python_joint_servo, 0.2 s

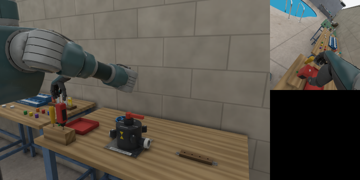R joints 67 12 -79 109 70 -66 1, 363 200 262, -1 0 -100, -2 100 0, 59, tips 15 13 125, 21 85 126, 4 88 125, -12 87 122, -27 90 109. Torso joints 841. Base. Camera -266 -640 538, 84 49 -24, 50 -87 -1
arm.servo_j([1.172, 0.210, -1.373, 1.898, 1.219, -1.146, 0.023])
arm.gripper.move(0.059)
arm.move_thumb(0.015, 0.013, 0.125)
arm.move_index(0.021, 0.085, 0.126)
arm.move_middle(0.004, 0.088, 0.125)
arm.move_ring(-0.012, 0.087, 0.122)
arm.move_little(-0.027, 0.090, 0.109)
torso.move(0.841)
base.move(0.000, 0.000, 0.000)

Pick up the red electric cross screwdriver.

arm.servo_j([1.172, 0.210, -1.372, 1.898, 1.219, -1.147, 0.024])
arm.gripper.move(0.065)
arm.move_thumb(0.015, 0.007, 0.125)
arm.move_index(0.021, 0.086, 0.126)
arm.move_middle(0.004, 0.086, 0.125)
arm.move_ring(-0.012, 0.086, 0.122)
arm.move_little(-0.027, 0.089, 0.109)
